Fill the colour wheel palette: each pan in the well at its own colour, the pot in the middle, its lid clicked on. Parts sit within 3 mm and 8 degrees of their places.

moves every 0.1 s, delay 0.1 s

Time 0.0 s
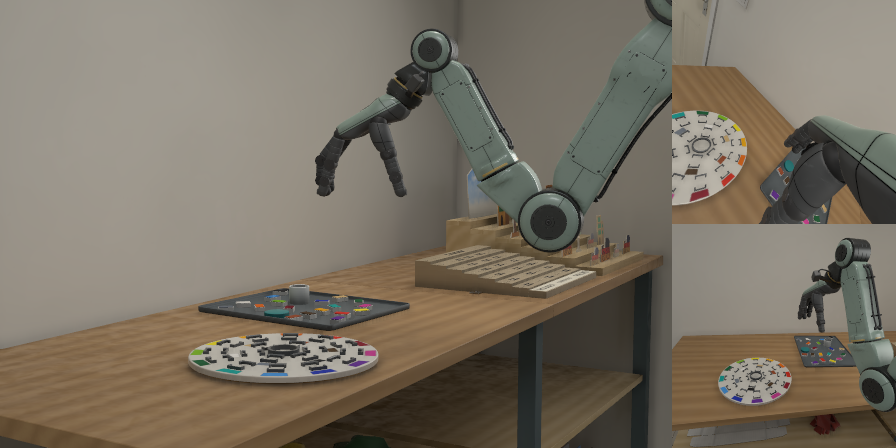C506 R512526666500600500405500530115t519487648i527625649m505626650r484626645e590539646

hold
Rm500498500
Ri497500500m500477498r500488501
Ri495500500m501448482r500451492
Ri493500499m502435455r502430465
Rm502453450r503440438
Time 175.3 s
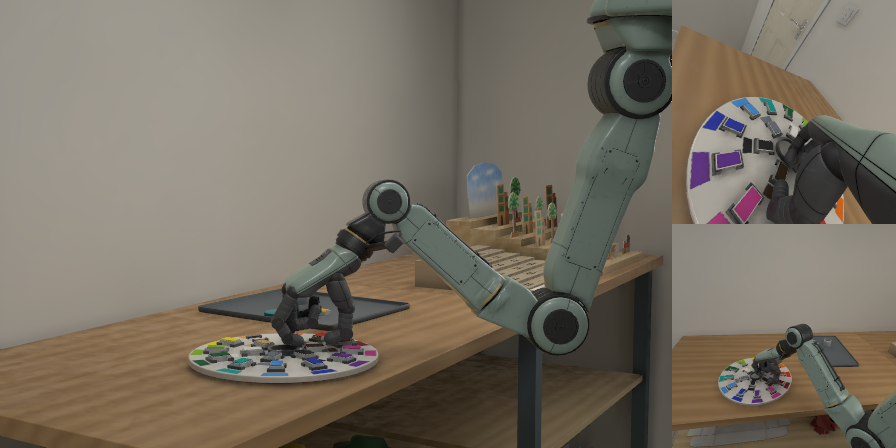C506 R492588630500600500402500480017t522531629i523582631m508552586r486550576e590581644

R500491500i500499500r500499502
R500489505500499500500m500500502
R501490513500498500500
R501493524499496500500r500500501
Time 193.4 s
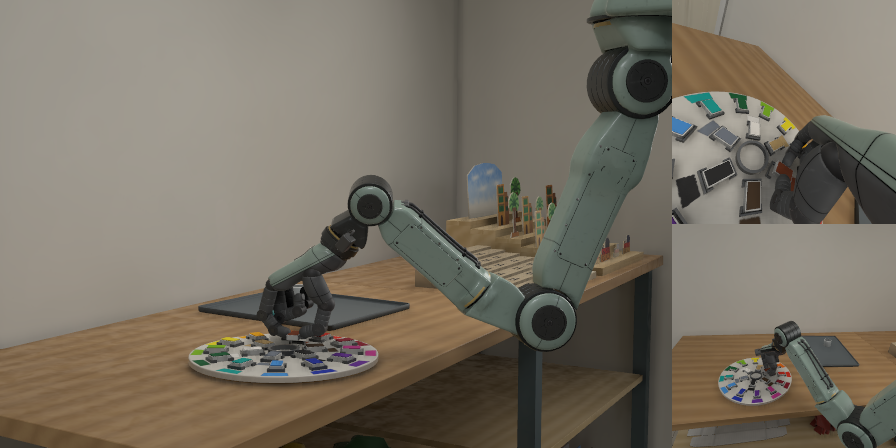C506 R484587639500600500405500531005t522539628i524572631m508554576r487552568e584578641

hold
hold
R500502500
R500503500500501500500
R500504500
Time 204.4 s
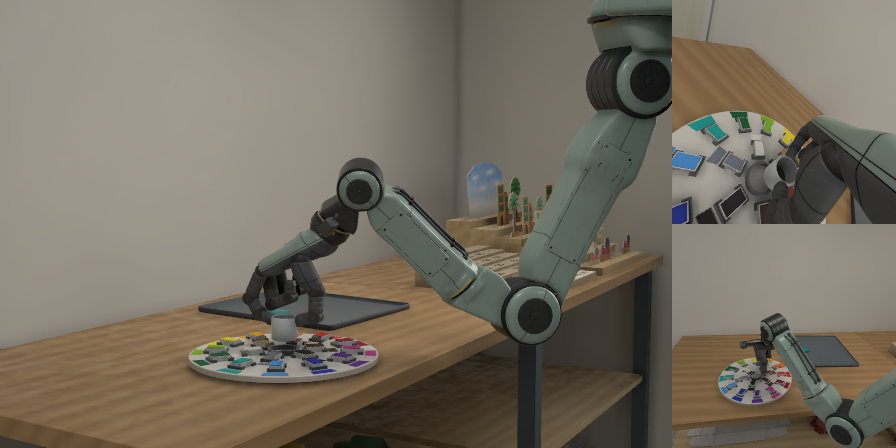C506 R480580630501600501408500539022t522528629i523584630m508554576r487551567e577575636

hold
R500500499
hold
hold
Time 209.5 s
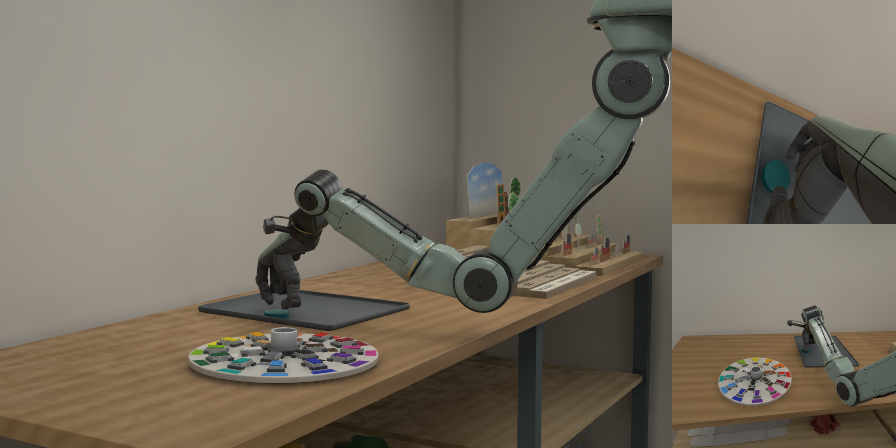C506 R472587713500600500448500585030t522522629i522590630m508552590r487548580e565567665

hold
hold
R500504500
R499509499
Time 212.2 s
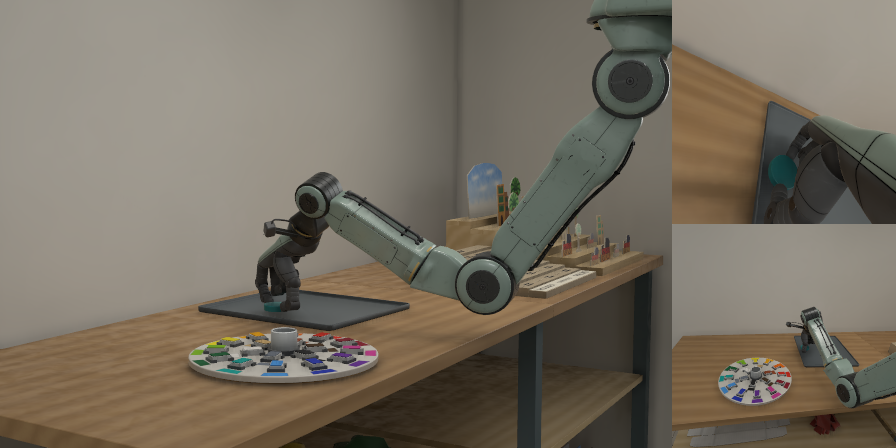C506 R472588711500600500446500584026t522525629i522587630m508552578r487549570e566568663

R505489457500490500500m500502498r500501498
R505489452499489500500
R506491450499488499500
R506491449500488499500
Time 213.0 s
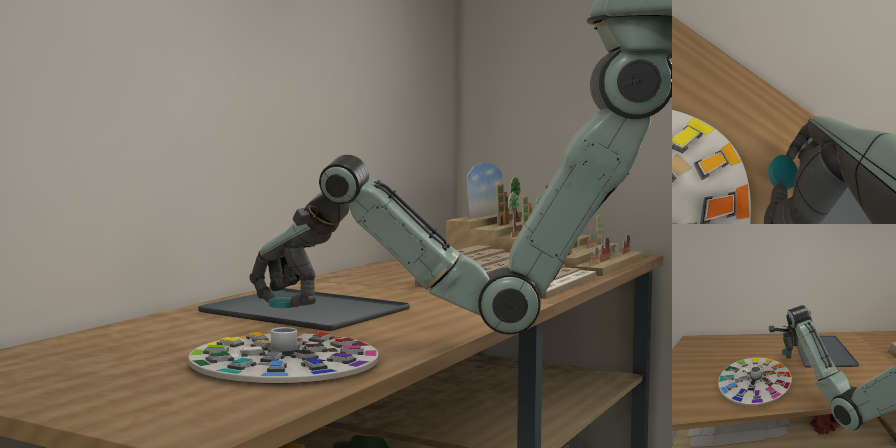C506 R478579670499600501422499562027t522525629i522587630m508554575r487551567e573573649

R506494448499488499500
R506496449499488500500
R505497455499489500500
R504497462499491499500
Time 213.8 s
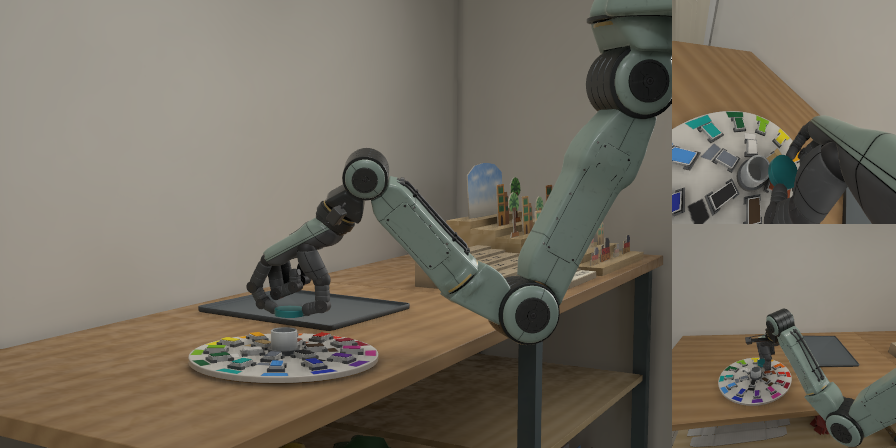C506 R483576633500600500407500536027t522525629i522587630m508554575r487551567e577575638

hold
R500500500
hold
R500501498497500501500
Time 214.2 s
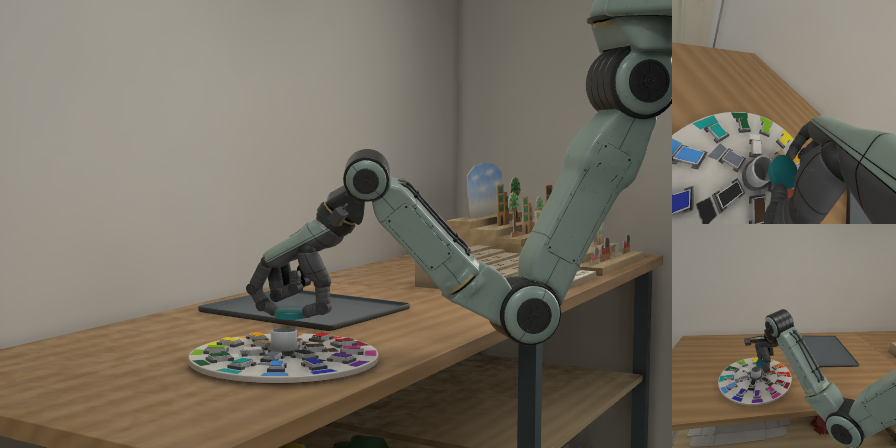C506 R483577632500600500407500536027t522525629i522587630m508554575r487551567e577575637

R498504495493500503500
R497506492489500505500
R497506491488500505500
R498506494491500504500
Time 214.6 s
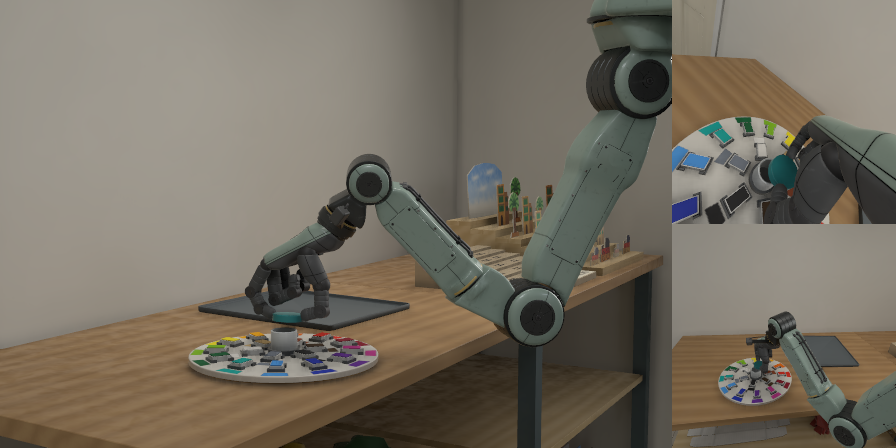C506 R481578629495599488407500536027t522525629i522587630m508554575r487551567e580577640

R499506497495500502500
R499505498
R498502497
R499501496503500499500
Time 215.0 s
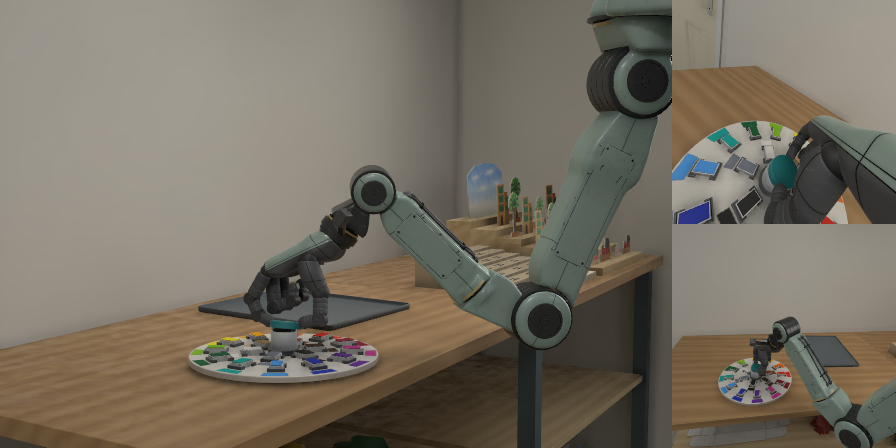C506 R481581627493598481407500536027t522525629i522587630m508554575r487551567e582577640

R499501496507500498500
R499502497510500496500
R499502499511500495500
R500502500509500496500
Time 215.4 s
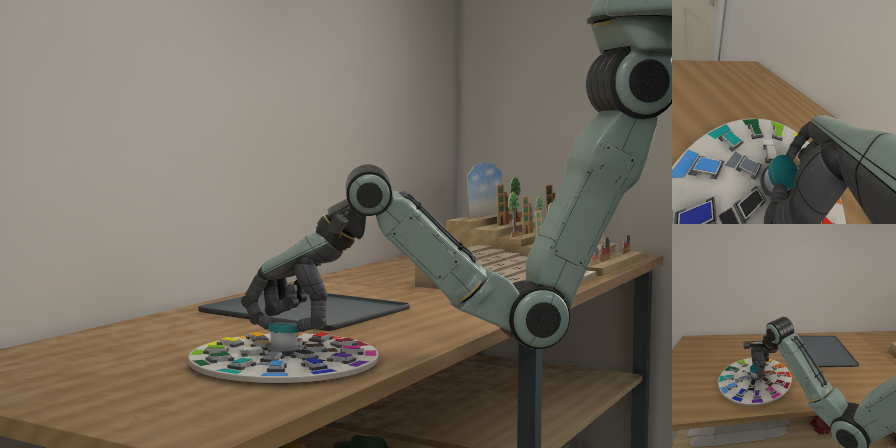C506 R480581626496599490407500536027t522525629i522587630m508555575r487551567e580576638

R500502500506500498500
hold
hold
hold
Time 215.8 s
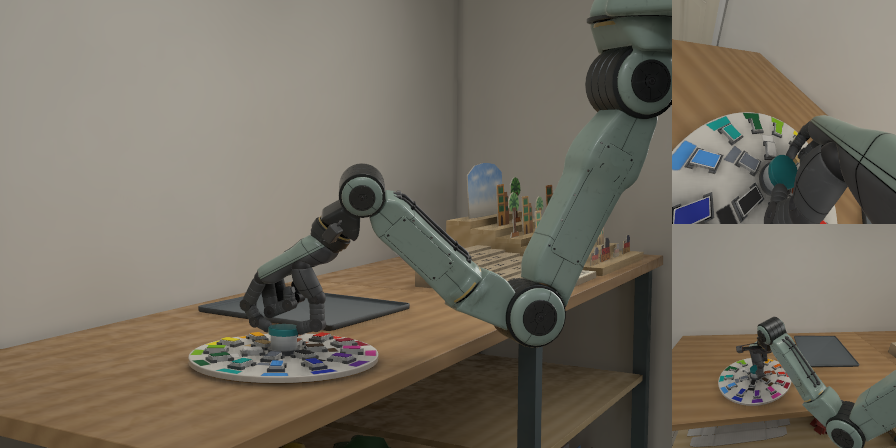C506 R480582627500600500407500536027t522525629i522587630m508554575r487551567e578575636

Rt500503499i501497499
Rt501500500i500499500
Rt500499500i500501500
hold
Rt499499500i500501500
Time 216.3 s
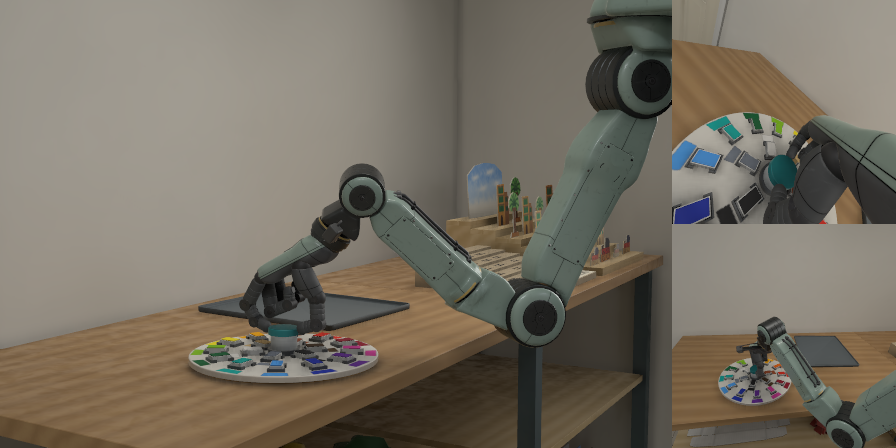C506 R480582627500600500407500536029t523524629i522589630m508555575r487551567e578575636

Rt500499500
R500499500t500499500
R500497500
R500493500
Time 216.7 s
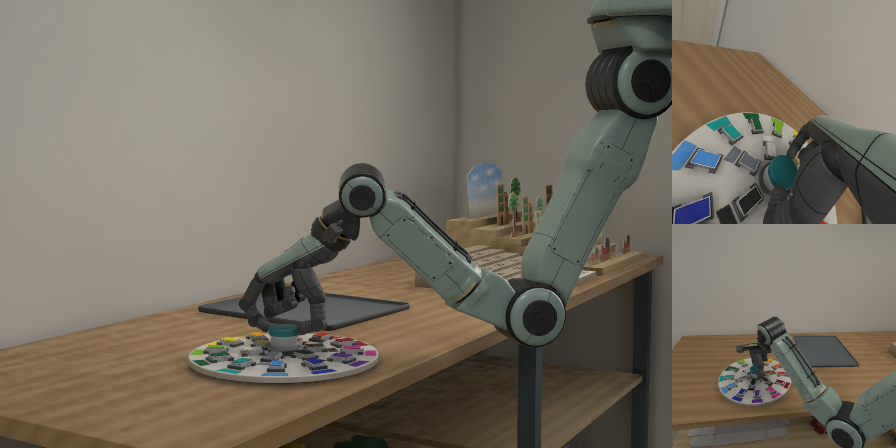C506 R480582627500600500407500536030t523523629i522590630m508554575r487551567e578575636

R500490500
R500490500m500499503r500499503
Rm500498508r500499506
Rt499500500m500498509r500500508
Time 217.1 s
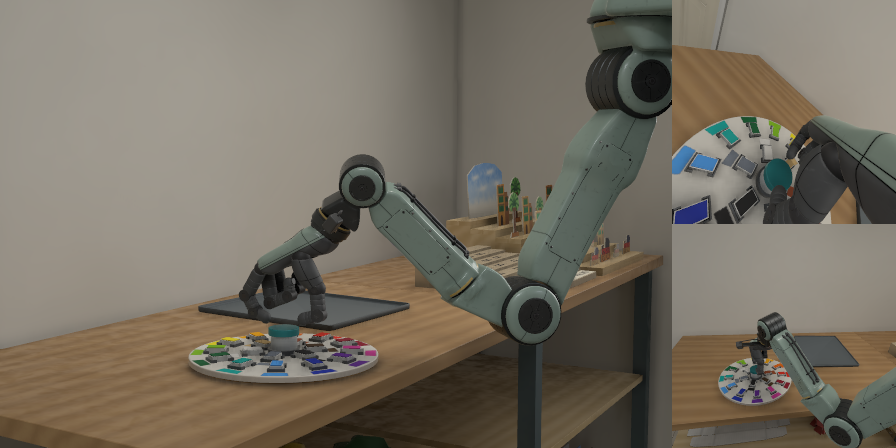C506 R480578627500600500407500536030t523523629i522590630m508553579r487550570e576574635

Rm500499509r500499507
Rm500500506r500499506
Rt500503500i500497500m499500505r500499505
Rt500504500i500495500
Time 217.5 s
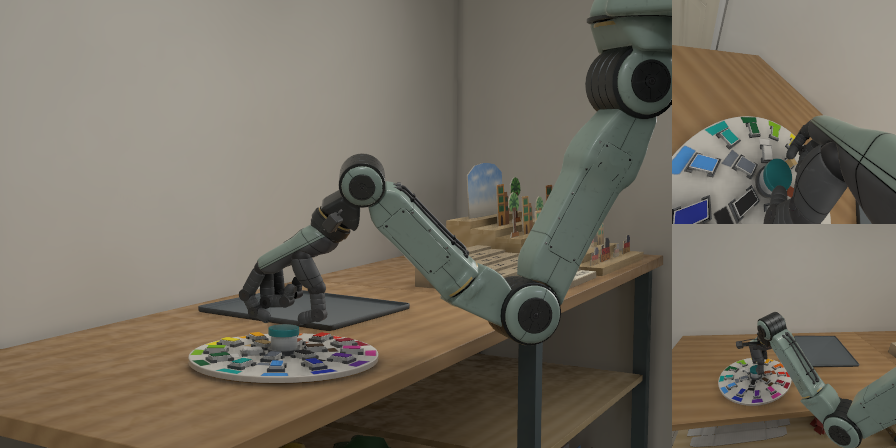C506 R480578627500600500407500536028t522523629i522589630m508552588r487549579e576574635

R500501501501500501500r500500501
Rt500504500i500495500
Rt500504500i500495500
R499500500500500501500i500495500
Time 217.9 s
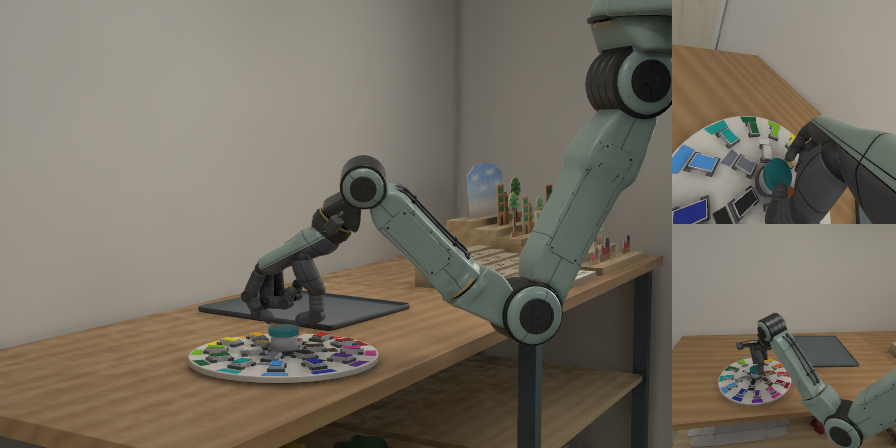C506 R480579627499600501407499536021t522528629i523584630m507552590r487549580e577575635

Rt500503500i500495500
R499501501500500501500i501495500
Rt500503500i500495500
R500500501501500501500t500503500i500495500
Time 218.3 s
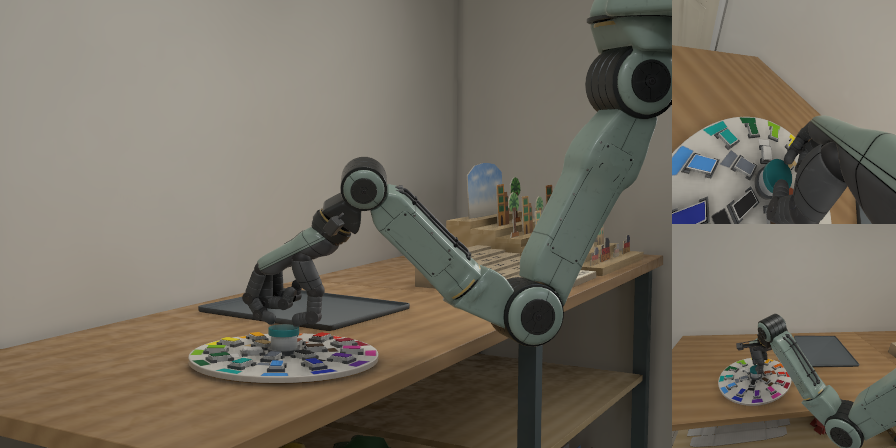C506 R480579627498600501407498536015t522531629i523578631m507552590r487549580e577575635

R500500500t500504500i500495500
R500501500500500501500t500504500i500495500
R500502500t500504500i501495500
R500503501t500503500i501495500
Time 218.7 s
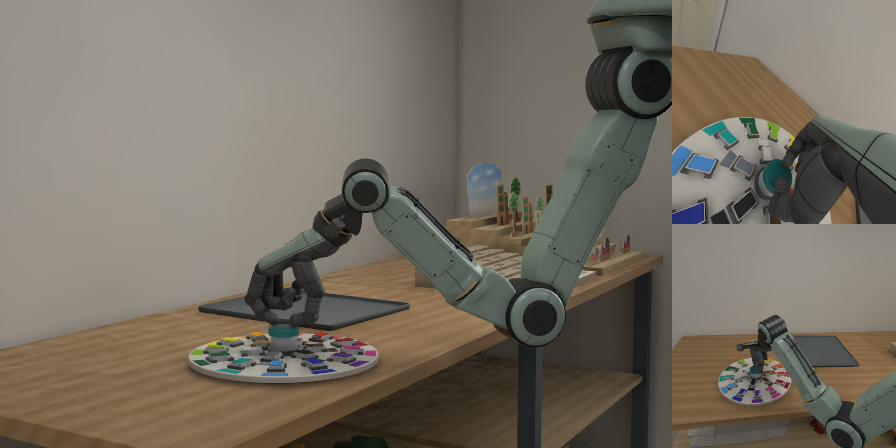C506 R480579627496600501407496536007t522536629i524572631m507552590r487549580e578575635

R500505500t500503500i501495500
R500507500t500503500i500495500
R500510500t500503500i500495500
R500513500t500503500i500496500
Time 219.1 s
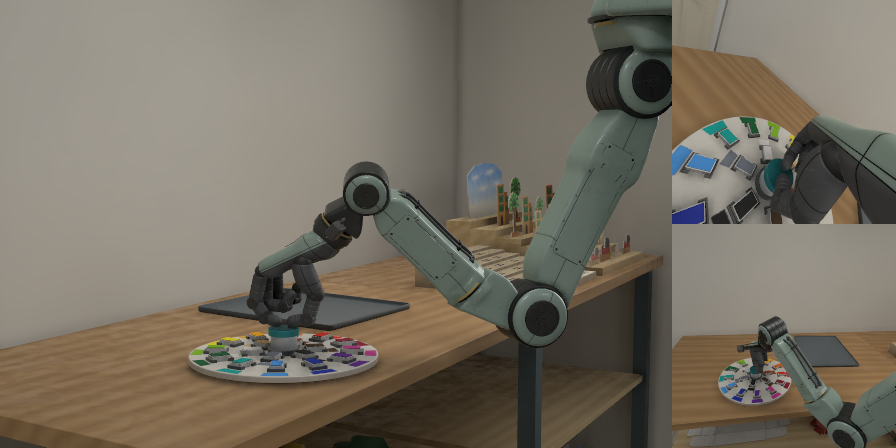C506 R480580627496600501407496536000t522540628i525566630m507552590r487549580e579576636

R500516500t500503501
R500518500i500498501
R501519500t501503502
hold
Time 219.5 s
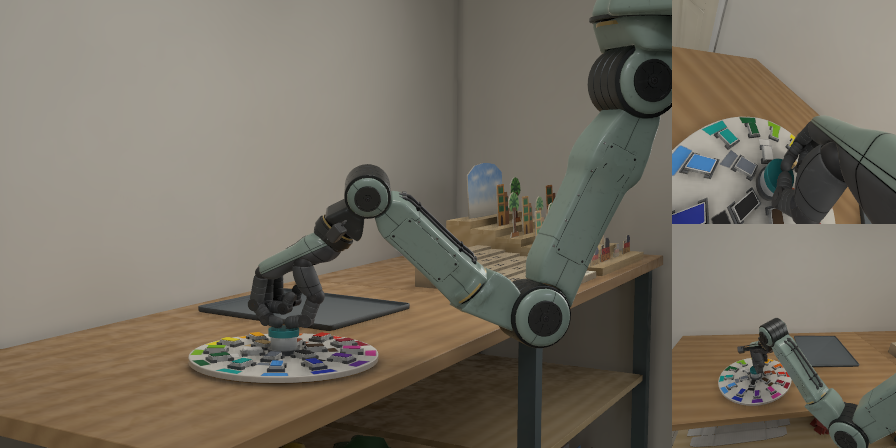C506 R480581627494600500407495536000t522544626i525563629m507552590r487549580e580576636

Rt501502502
R500519500
hold
R501516500t500495503i498511502
R501510500t500489504i497517503
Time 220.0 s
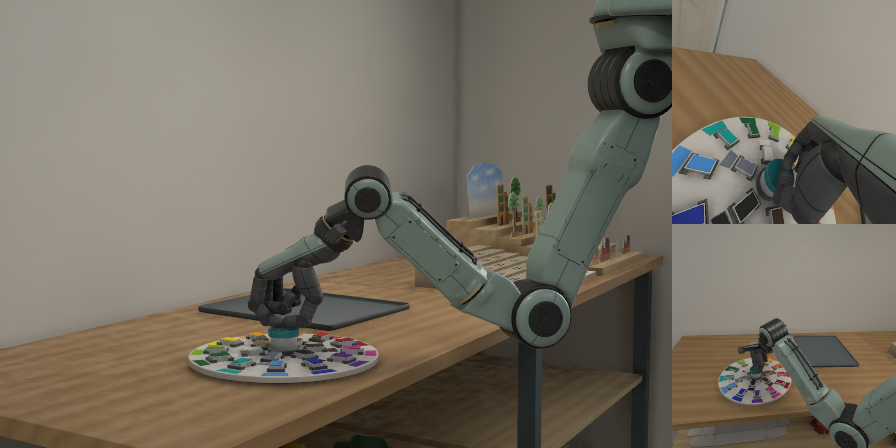C506 R479581627494600500407495536000t522546626i525563628m507552590r487549580e580576636

R501504500t501483505i497523503
R500497500t501480503i496525503
R502493500501498499500t501476503i497524501
R504490499501495500500t500477501i498514500
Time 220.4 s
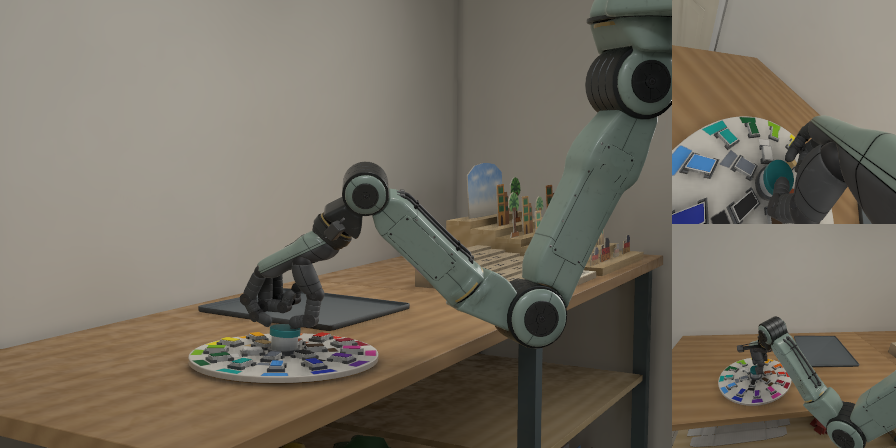C506 R480580627496600501406496535020t523531628i522588630m507552590r487549580e579576636

R506486498500492500500t499491502i500502502
R508484497499489499500t498501501i500495502
R509483497500486498500t499506501
R510481496500484498500i500497500
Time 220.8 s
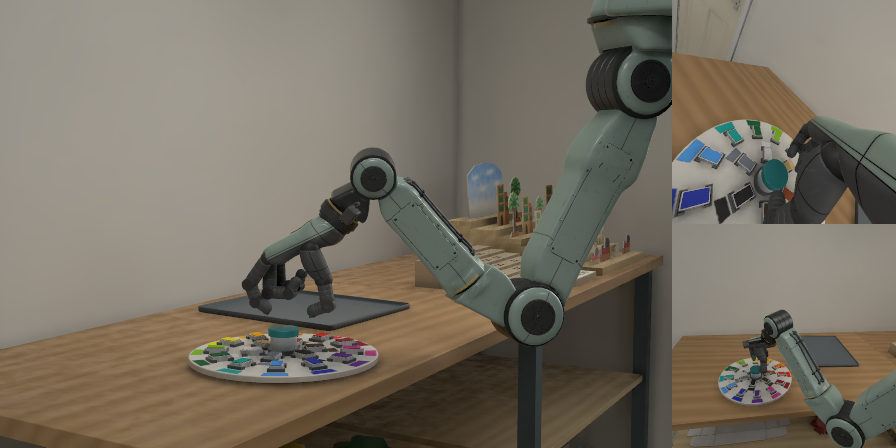C506 R483574626497600501402497522035t522518630i521593632m507552590r487549580e578575636

R511480496500484499500t500502500
R511481496500484499500
R510484496499485498500
R508487497499488498500
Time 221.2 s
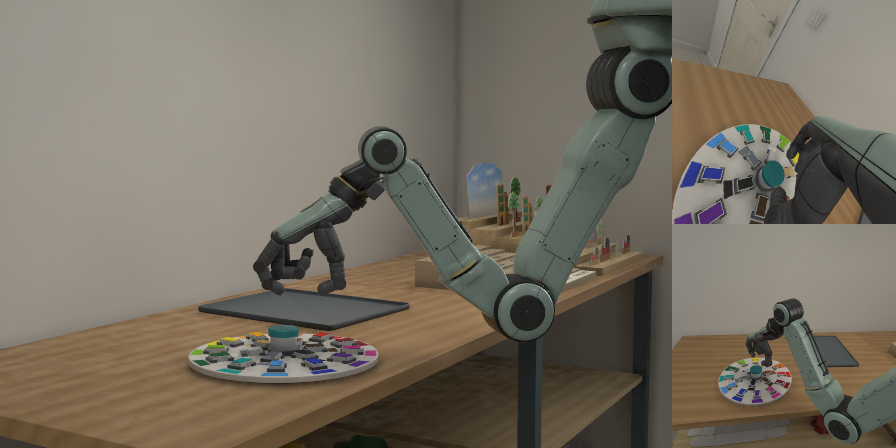C506 R488564624499600500400499494031t521521631i521591632m507552590r487549580e573573638

R506490498500491499500
R504492498500493499500
R503496499500496499500
hold
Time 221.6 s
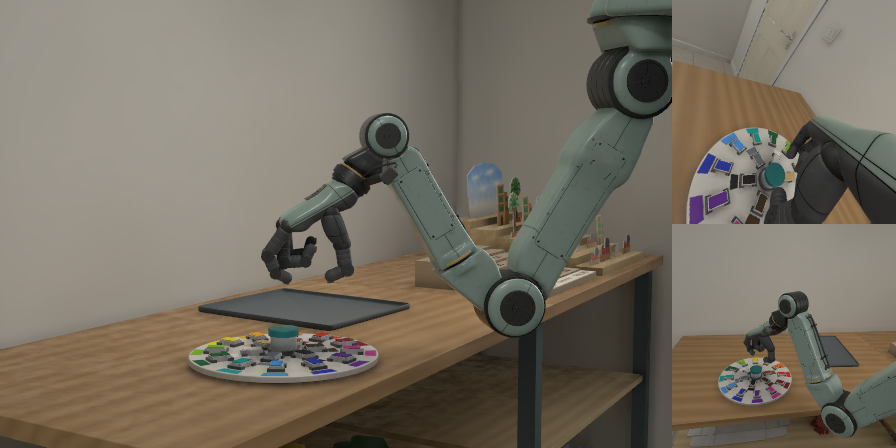C506 R490561623500600500401500483031t521521631i521591632m507552590r487549580e571572639

R500500500
hold
hold
hold
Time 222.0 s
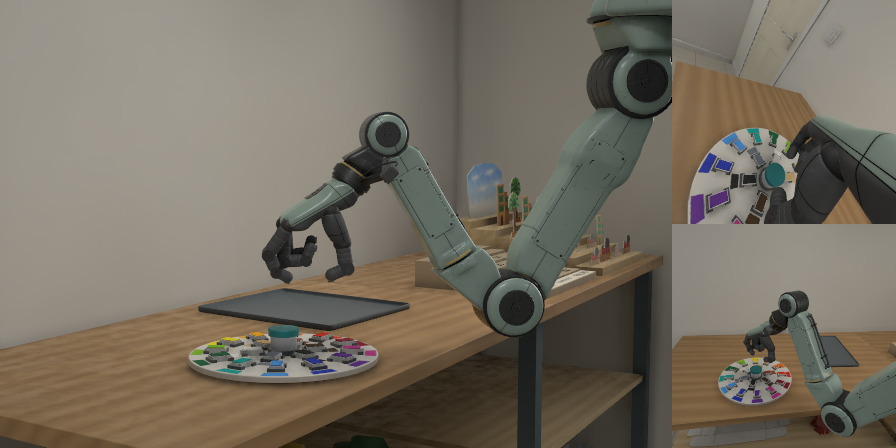C506 R490561623500600500401500483031t521521631i521591632m507552590r487549580e571572639

hold
hold
hold
hold
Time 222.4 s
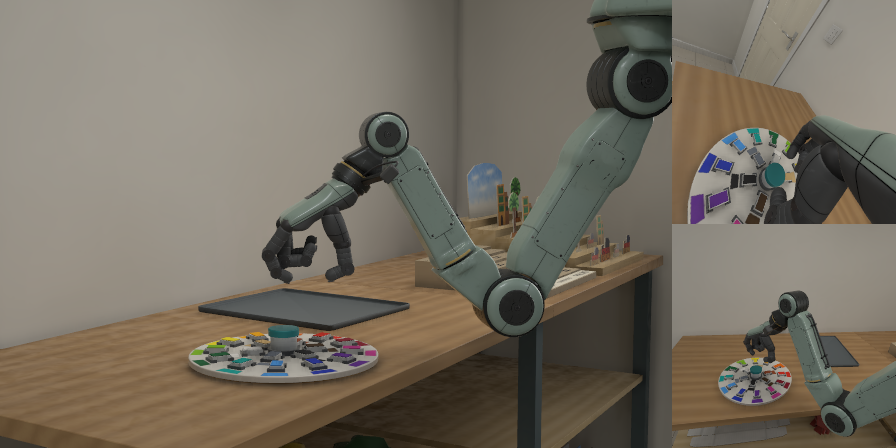C506 R490561623500600500401500483031t521521631i521591632m507552590r487549580e571572639

done
